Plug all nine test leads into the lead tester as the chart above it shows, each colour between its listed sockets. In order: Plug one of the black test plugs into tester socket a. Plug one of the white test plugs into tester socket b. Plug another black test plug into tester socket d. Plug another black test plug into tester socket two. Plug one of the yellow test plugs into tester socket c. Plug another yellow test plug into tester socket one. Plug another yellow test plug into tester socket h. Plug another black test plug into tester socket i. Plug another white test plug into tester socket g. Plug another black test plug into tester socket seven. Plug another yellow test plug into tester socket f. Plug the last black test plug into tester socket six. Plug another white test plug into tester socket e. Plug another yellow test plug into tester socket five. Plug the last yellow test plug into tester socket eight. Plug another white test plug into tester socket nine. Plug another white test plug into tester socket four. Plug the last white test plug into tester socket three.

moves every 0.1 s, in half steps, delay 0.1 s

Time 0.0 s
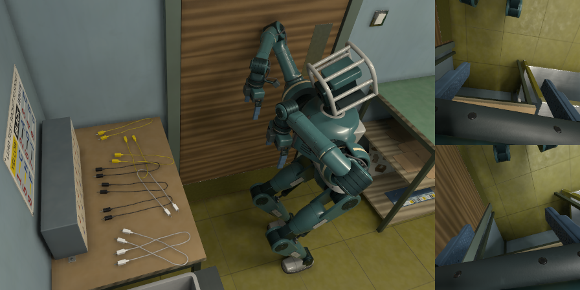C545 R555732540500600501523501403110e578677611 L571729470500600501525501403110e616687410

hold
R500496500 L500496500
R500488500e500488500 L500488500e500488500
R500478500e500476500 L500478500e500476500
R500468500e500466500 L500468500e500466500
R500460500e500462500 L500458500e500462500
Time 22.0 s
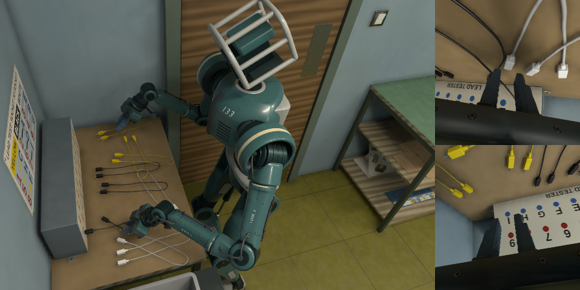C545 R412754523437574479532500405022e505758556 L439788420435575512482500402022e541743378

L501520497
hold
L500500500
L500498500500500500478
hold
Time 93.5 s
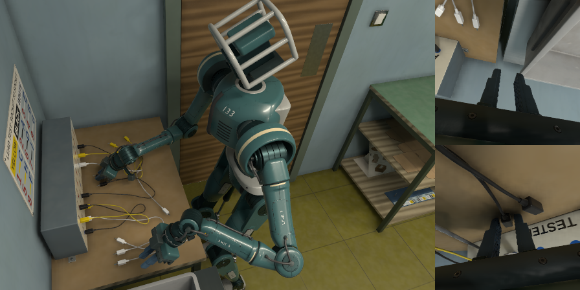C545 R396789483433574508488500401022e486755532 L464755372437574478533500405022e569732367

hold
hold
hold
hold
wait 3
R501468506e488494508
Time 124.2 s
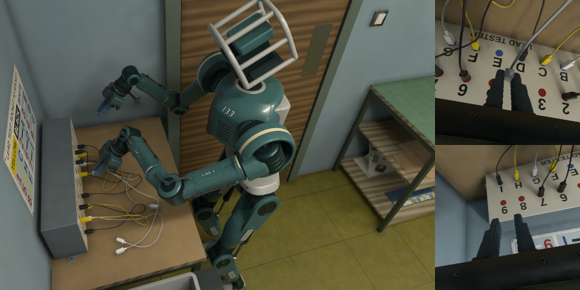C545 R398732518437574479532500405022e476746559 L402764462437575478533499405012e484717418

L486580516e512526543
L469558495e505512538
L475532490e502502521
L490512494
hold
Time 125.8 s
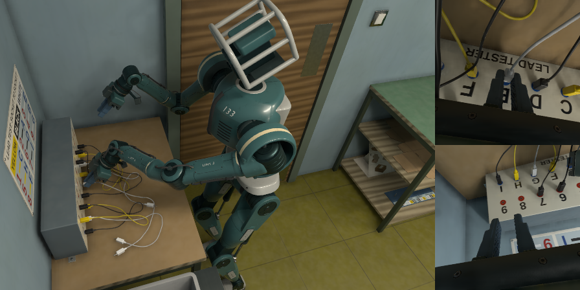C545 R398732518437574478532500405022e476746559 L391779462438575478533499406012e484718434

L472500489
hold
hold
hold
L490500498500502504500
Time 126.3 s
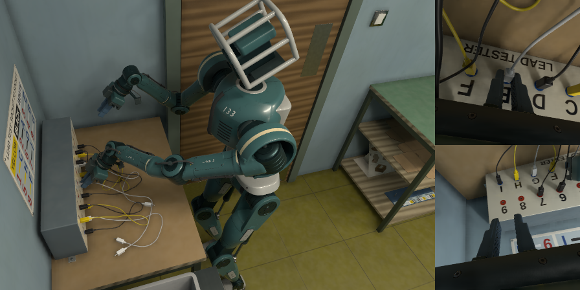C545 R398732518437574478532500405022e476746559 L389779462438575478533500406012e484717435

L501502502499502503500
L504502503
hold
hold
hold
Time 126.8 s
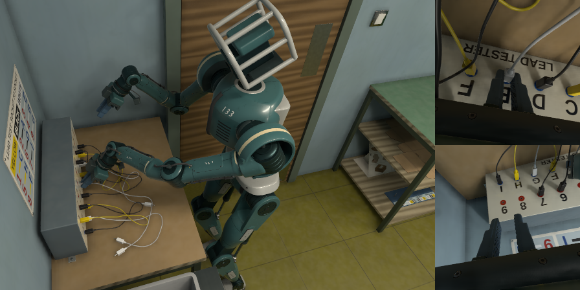C545 R398732518437574478532500405022e476746559 L389779462436574478533500406012e484718433

L502502504502502499510
hold
hold
hold
L502494499
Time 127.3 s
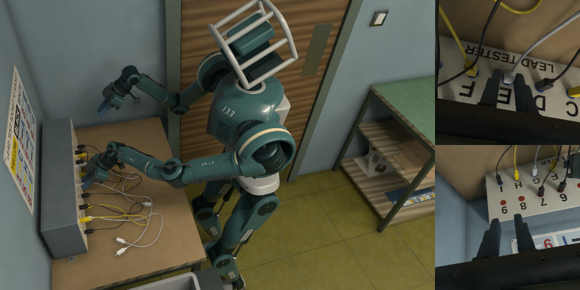C545 R398732518437574478532500405022e476746559 L390780462436574479532500405022e484718433

L510470502
L518448505
L515460504
L507486501
hold
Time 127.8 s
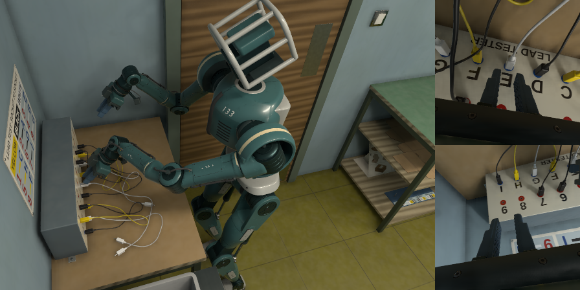C545 R398732518437574478532500405022e476746559 L393772463436574479532500405022e483718426

hold
R503532501500524500500 L530490479500502500500e502500445
R504566503501548502500 L561478457499506498500
R507584501503558501500 L577478433499510498500
R510586502503560501500 L577480422500512500500
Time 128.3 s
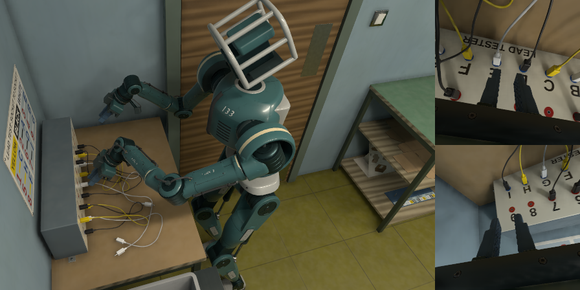C545 R398744519433574497505500400022e483751555 L403768455436574481528500404022e486719409

R512588505501562502500 L576482414500512500500e549498373
R513588503501564502500 L574482410499512498500e557490381
R513586503500564500500 L575482412499512498500e566486390
R513586503500562500500 L575482412500512500500e574482397
R513588503503552501500 L577482411500512500500e583476401
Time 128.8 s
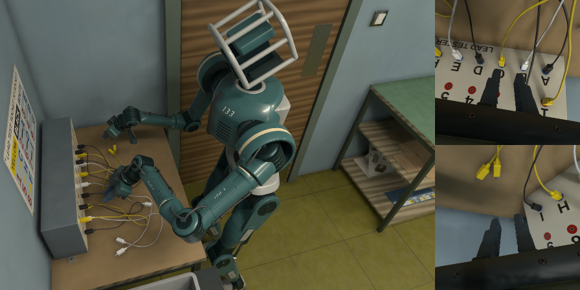C545 R401767520442575533450500414022e491757540 L422763432434574489517500401022e502716378

R512586501503538501500 L577482411499512498500e589472409
R507560501500522500500 L578482413499512498500e597466417
R503524501 L576482414500512500500e605458424
R500502500500502500500 L575482412500512500500
L575482412500512500500
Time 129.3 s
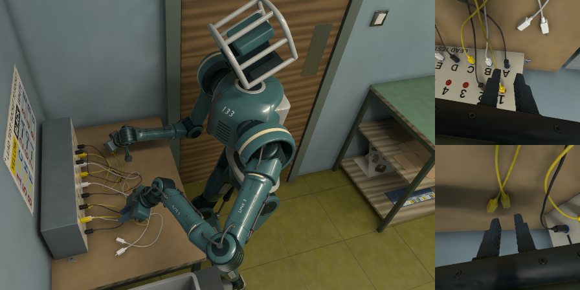C545 R402780520449574544434500425022e492758534 L442758409433574496506500400022e529707356

R500500500 L576480414500512500500
L573480417500512500500
L550486442
hold
L501500497
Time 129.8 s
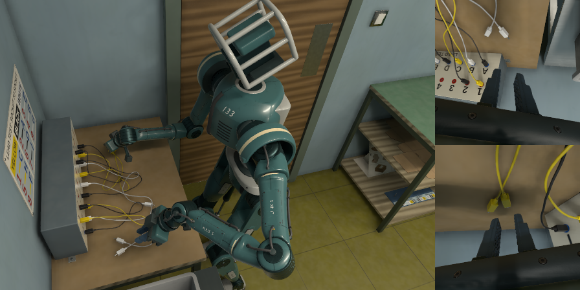C545 R402779520449574544434500425022e492758534 L457754393433574501498500400022e553696350

hold
R500500500500500500508
R483506506
R461514512498498501500
R460520518
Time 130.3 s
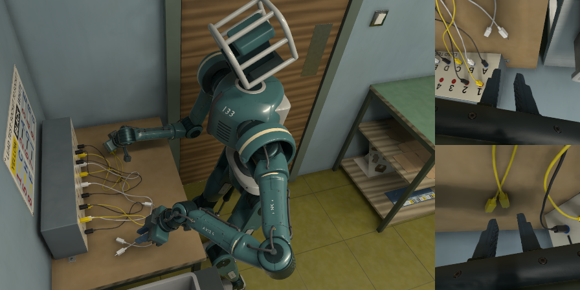C545 R398781521449574544435500424030e490757534 L457754393433574501499500400022e553696350

R472524516
R487526509
R497526504
R501524502
R500520500
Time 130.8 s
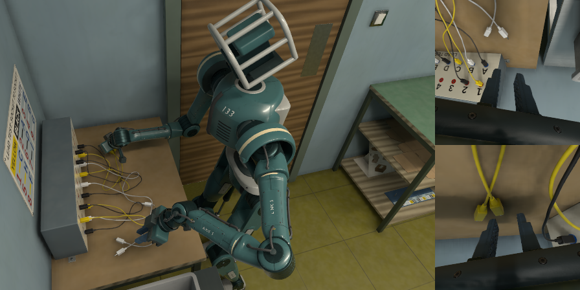C545 R395787523449574544435500424030e489756535 L457754393433574501499500400022e553696350

R504512505
R512506510
R511500513
R507502510
R499502498
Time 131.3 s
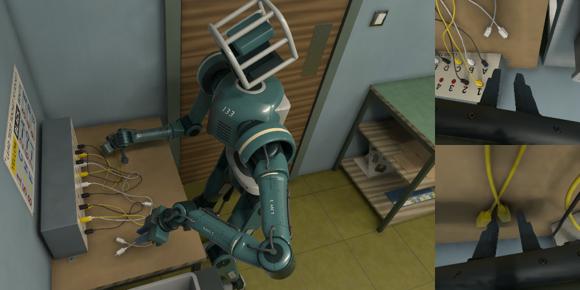C545 R396789525449574543435499424030e491757537 L457754393433574501499500400022e553696350

R494502487500500500494
R501500479
R512498479
R520502481e508504498 L500500500
R520504486
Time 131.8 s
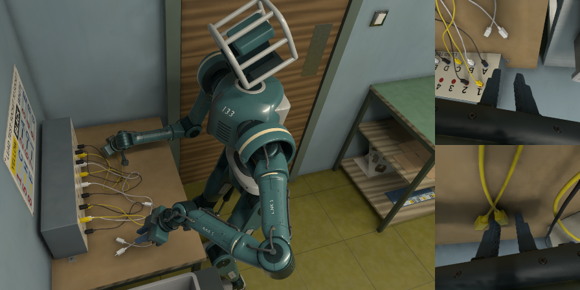C545 R398789521449574543435499424024e491757535 L457755393433574501499500400022e553696350

R513502494
hold
R502502499
hold
hold
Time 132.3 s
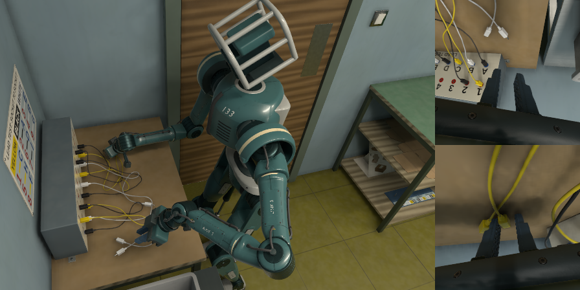C545 R400790520449574543435499424024e493758535 L457755393433574501499500400022e553696350

hold
R500500500500500500476
hold
hold
hold
hold
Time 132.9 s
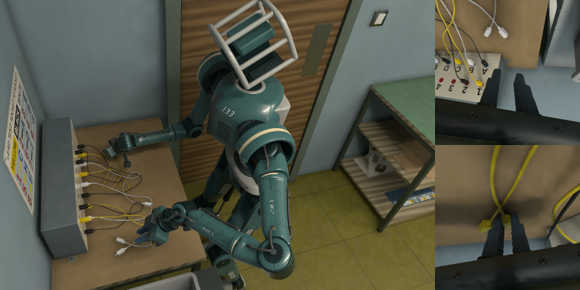C545 R400790520449574543435499424012e493758535 L457755393433574501499500400022e553696350

hold
R500462500
R502424495500496500500
R510404479500488500500
R521404465500480500500
R528410453500472500500e495498503
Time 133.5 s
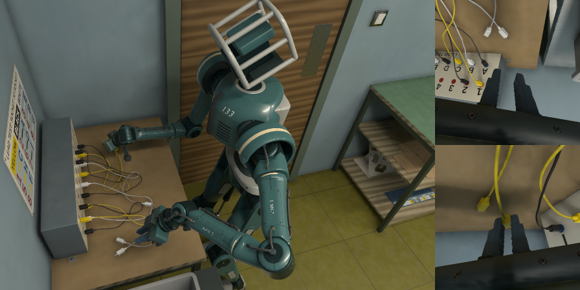C545 R401774517446574540440499420012e491757534 L457755393433574501499500400022e553696350

R531416445502466499500e490496503
R528426439502464499500e487496497
R522438436499462498500
R516450432499462498500
R510460430500462500500
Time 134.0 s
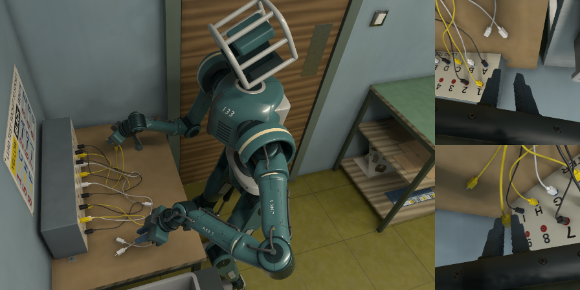C545 R409754502436574521468500405012e488756533 L457755393433574501499500400022e553696350

R508470429500462500500
R503476429498464501500
R499484429498464501500
R496488428500462500500
R490498429499462498500
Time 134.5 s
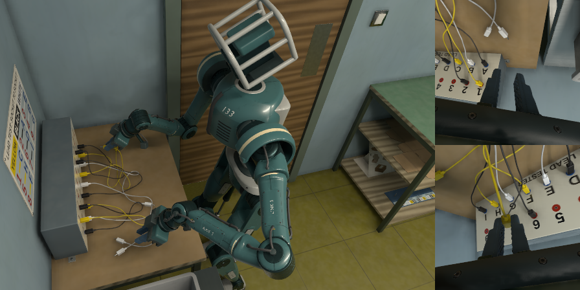C545 R410747483432574499502500400012e484754529 L457755393433574501499500400022e553696350

R479508430499462498500
R462528436500466500500
R448542443498472501500
R445548460498482501500
R453542476
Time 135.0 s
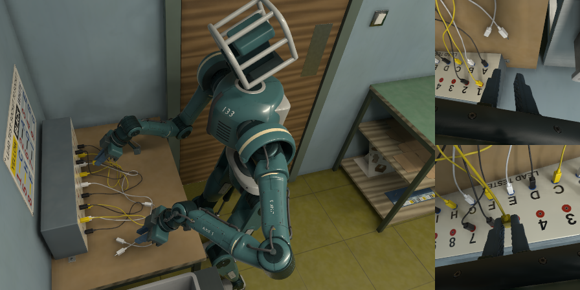C545 R401753466436574479531500405012e479751526 L457755393433574501499500400022e553696350

R471526490
R490510498500500500500
hold
hold
hold
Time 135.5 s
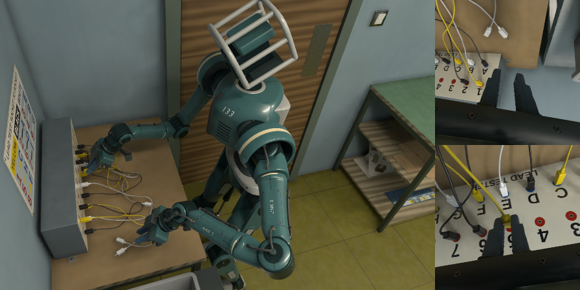C545 R396758464436574478533500406012e478751525 L457755393433574501499500400022e553696350

hold
R490504498
R482506495
R479504494
R481500494
R480500492
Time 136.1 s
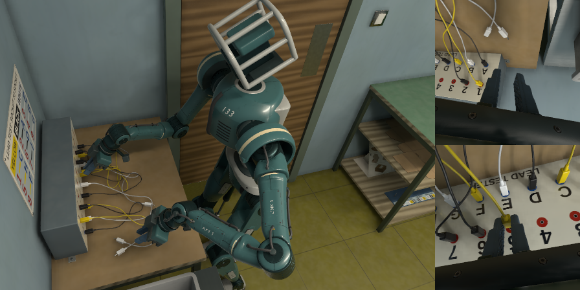C545 R393759463437574478533500405012e476749524 L457755393433574501499500400022e553696350

R473500491
R466502490499500503500
R463504489498500505500
R471502490
hold
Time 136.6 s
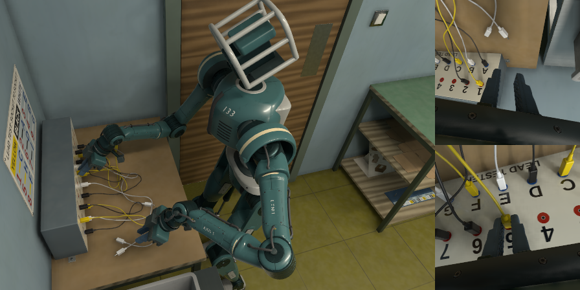C545 R389758462437574478533500405013e473747522 L457754393433574501499500400022e553696350

hold
R477500494
R479500494
R490500498497500504500
R498502501498500501500
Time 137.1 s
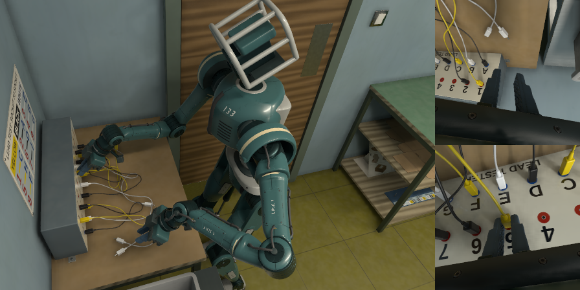C545 R389759462437574478533500405012e473747522 L457754393433574501499500400022e553696350

R501502502
hold
hold
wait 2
R501500502502500499510
hold
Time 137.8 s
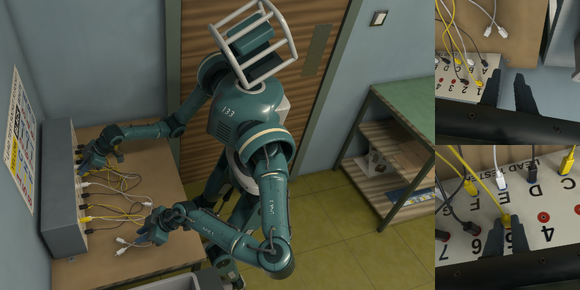C545 R389759462437574478533499406012e474748523 L457755393433574501499500400022e553696350

hold
hold
R506484499e495498504
R515456504e492494506
R517450507
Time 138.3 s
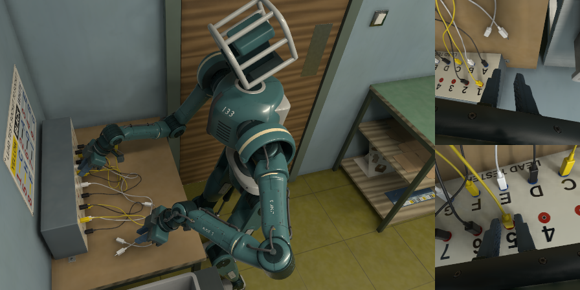C545 R390756462437574478533500406022e473747523 L457755393433574501499500400022e553696350

R511472504
hold
hold
hold
R512504530500520500500
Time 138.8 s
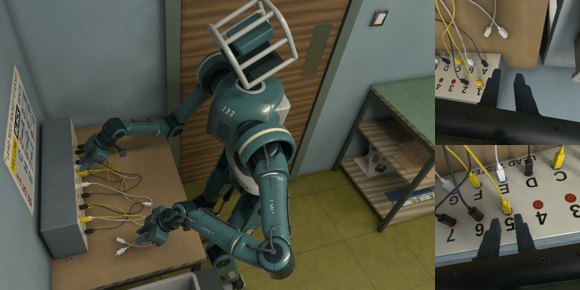C545 R392751463437574478533500405022e472747523 L457755393433574501499500400022e553696350

R524510562500542500500
R524520577500556500500
R515528580501560502500
R511534581501562502500
R512534583502564499500
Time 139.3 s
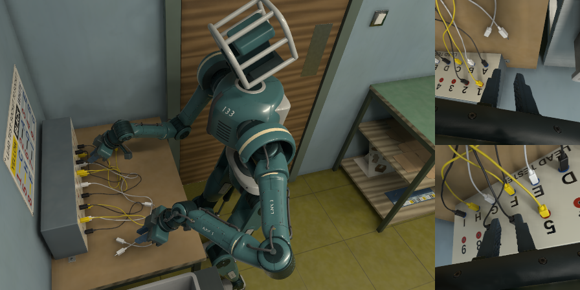C545 R396757482433574509486499401022e480752524 L457755393433574501499500400022e553696350

R514532582502564499500
R515530580500564500500
R516532579500564500500
R516532579502562499500
R517532576502562499500e496498495
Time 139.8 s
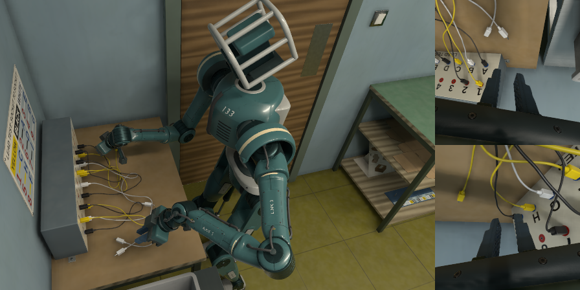C545 R400765503450575544434499425022e484753521 L457755393433574501499500400022e553696350

R517530576503562501500e493496495
R517530576503562501500e501496475
R520534573500560500500e507492456
R518546560500552500500e504492467
R513554545502540499500
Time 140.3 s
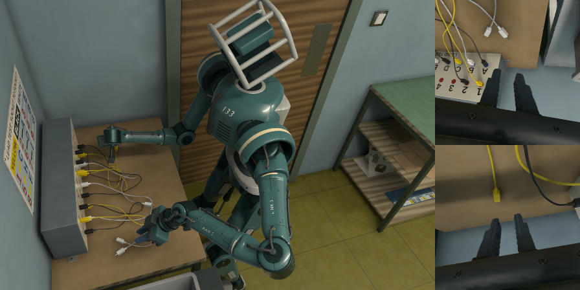C545 R405775522480575564404499471022e484751515 L457754393433574501499500400022e553696350

R507538523502522499500
R502512508
hold
hold
R497526508
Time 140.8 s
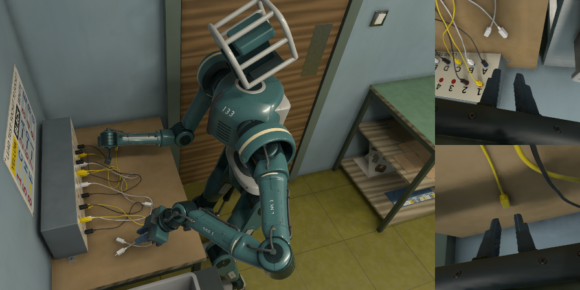C545 R406780526487574566402500481022e483751515 L457755393433574501499500400022e553696350

R495550516
R498552514500502500500
R500538504
R499520498
hold
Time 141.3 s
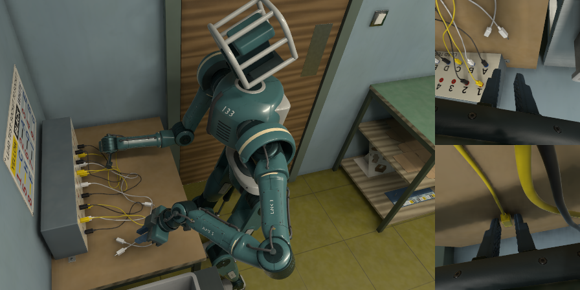C545 R405790528488574566402500482022e483751516 L457754393433574501499500400022e553696350

hold
R499504498497498499478
hold
R503504501499500498500
R504504500
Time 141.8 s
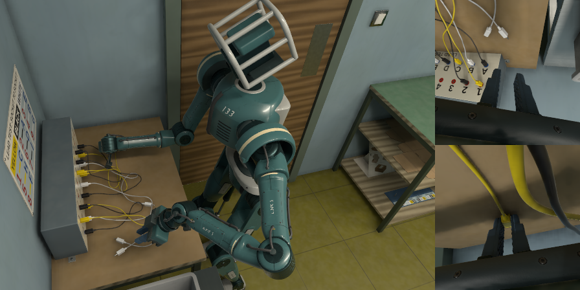C545 R404790528487574565402499481012e483751516 L457755393433574501499500400022e553696350

hold
hold
R502468499499496498500
R498434496499490498500
R486420489500470500500
R478430482500450500500
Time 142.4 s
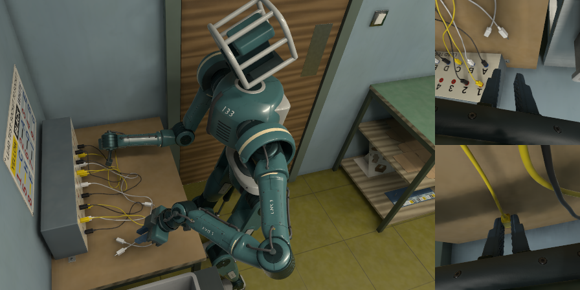C545 R404781527484575564403500475012e485752517 L457755393433574501499500400022e553696350

R475446477500438500500
R474458475500436500500e518516540
R476466474500436500500
R476468474500436500500
R477468471498436501500
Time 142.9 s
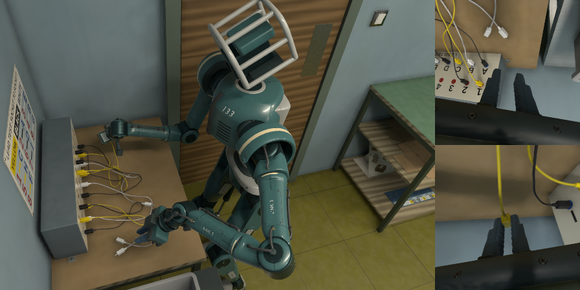C545 R398768521451575546432500427012e489756526 L457755393433574501498500400022e553696350

R479466470498436501500
R479466470498436501500
R479468470500436500500e487496551
R481468469500436500500e481492552
R481468467498434501500e475488550
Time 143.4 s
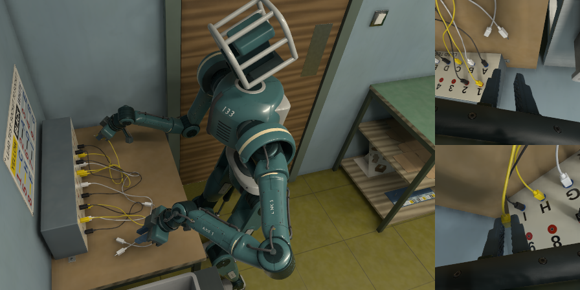C545 R393759513434574511484500401012e487756539 L457755393433574501499500400022e553696350

R476474465497434499500
R472482465499440498500
R463504469500460500500
R458524478498482501500
R471524487498494501500
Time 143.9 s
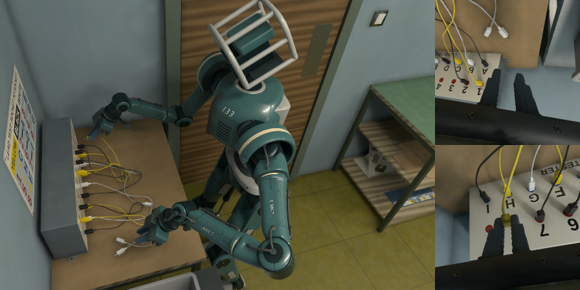C545 R385756504437574479532500405012e479751545 L457754393433574501499500400022e553696350

hold
hold
hold
R489502496
R479504493
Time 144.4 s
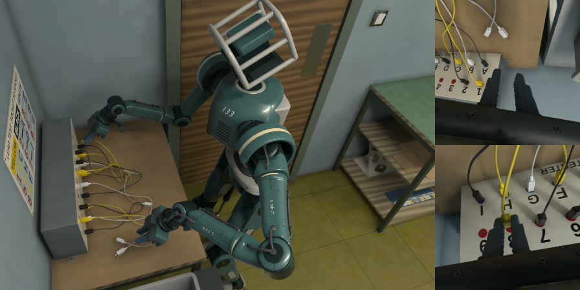C545 R382758503436574478533500406012e478751544 L457755393433574501499500400022e553696350

R479502493
R481500494
R479500494
R473500491
R468502489499500503500
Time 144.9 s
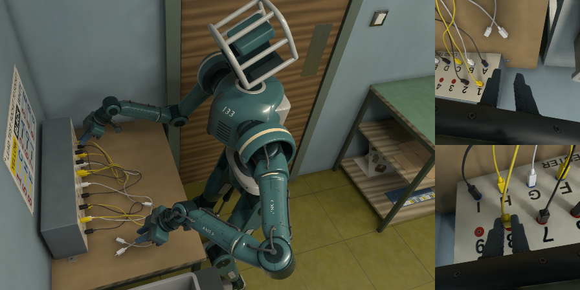C545 R377758501437574478533499406012e474749542 L457754393433574501499500400022e553696350

R465502488498500505500
R471502490
hold
R476500492
hold
